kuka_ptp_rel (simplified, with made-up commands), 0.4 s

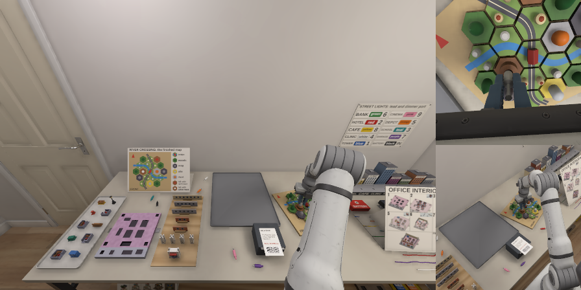R joints 33 47 87 0 46 -15, 576 -329 72, 0 0 -100, -29 -96 0, 13. Torso joints 493. Base. Camera 14 150 770, 87 0 -50, 0 -100 0

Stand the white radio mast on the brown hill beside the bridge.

PTP_REL {A1 0.09, A2 0.30, A3 0.38, A4 0.37, A5 -1.10, A6 -0.36}
GRIP(0.4)
